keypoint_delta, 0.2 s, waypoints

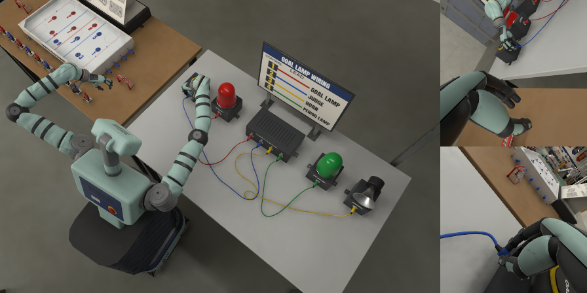R -207 1474 970, 1 100 3, -81 -1 58, 6, tips 17 31 103, 19 51 105, 1 50 104. L -624 1378 955, 10 99 5, -97 10 -21, 28, tips 13 -19 105, 18 -60 105, 3 -60 106. Base. Camera 1526, -2 91 41, 100 3 0

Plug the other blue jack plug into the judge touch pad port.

R499501500496500504507500497t502535478i497475487m502487493 L502501502495500498503499500t500500500i500500500m500500500 B500500500
